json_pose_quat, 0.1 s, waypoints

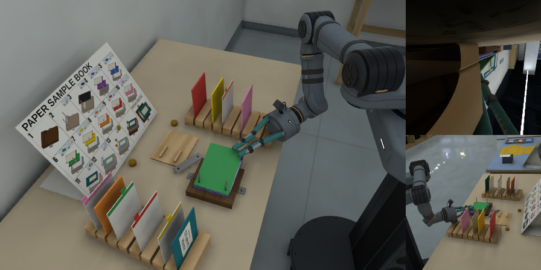R 497 28 70, 76 63 -18, -59 54 -60, 16. Base. Camera 514 709 832, 9 -69 -72, -99 -13 0
{"arm": {"position": [0.497, 0.028, 0.070], "rotation": [0.640, -0.482, 0.599, 0.010], "gripper": 0.016}, "base": [0.000, 0.000, 0.000]}

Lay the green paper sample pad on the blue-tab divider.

{"arm": {"position": [0.480, 0.006, 0.071], "rotation": [0.643, -0.478, 0.599, 0.012]}}
